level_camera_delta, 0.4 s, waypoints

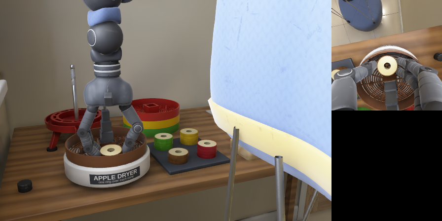R -134 308 720, 0 100 0, -99 0 -11, 49, tips 0 -36 177, 15 35 178, -15 36 178. Base. Camera 400, 0 28 96, 100 0 0

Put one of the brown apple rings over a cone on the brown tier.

R500507500501500500498t500499500i500499500m500499500 B500500500
